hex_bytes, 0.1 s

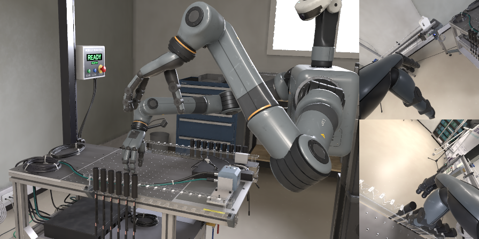R -151 473 1317, 1 100 0, -37 0 -93, 56, tips 16 11 123, 27 83 125, 6 83 125, -13 41 66. L -50 157 850, 0 100 0, 97 0 -22, 96, tips 17 13 122, 29 -106 123, 6 -107 125, -18 -107 121. Base. Camera 570, 1 21 98, 100 -3 0

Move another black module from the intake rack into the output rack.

7FF8088018008008006A2800800800800800800800800800800800800800800800800800800000800800800800800800800800800800800800800800800
